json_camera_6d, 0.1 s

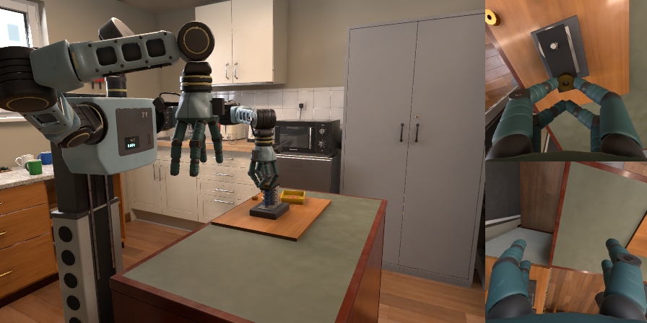R -85 1 622, 1 98 18, 27 -17 95, 112, tips 19 -66 131, 19 66 131, -19 66 131, -19 -66 131. L 70 78 1084, 1 98 18, 69 12 -72, 15, tips 20 15 130, 19 -16 131, -19 -5 126, -19 4 126. Base. Camera 1253, -1 -98 -18
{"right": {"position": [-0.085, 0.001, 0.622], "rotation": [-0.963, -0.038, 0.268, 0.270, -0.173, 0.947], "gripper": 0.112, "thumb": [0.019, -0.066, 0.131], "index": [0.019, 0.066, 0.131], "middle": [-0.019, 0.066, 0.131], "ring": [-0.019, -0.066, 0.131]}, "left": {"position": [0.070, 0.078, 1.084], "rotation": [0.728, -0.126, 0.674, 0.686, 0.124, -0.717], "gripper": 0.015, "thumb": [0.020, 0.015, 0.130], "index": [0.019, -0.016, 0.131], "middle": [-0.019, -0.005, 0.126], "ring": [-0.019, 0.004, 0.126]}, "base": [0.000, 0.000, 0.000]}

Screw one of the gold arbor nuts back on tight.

{"right": {"position": [-0.085, 0.001, 0.622], "rotation": [-0.963, -0.038, 0.268, 0.270, -0.174, 0.947], "gripper": 0.112, "thumb": [0.019, -0.066, 0.131], "index": [0.019, 0.066, 0.131], "middle": [-0.019, 0.066, 0.131], "ring": [-0.019, -0.066, 0.131]}, "left": {"position": [0.067, 0.076, 1.089], "rotation": [0.914, -0.079, 0.399, 0.407, 0.161, -0.899], "gripper": 0.001, "thumb": [0.019, -0.024, 0.102], "index": [0.018, 0.035, 0.079], "middle": [-0.019, 0.033, 0.088], "ring": [-0.019, -0.034, 0.087]}, "base": [0.000, 0.000, 0.000]}
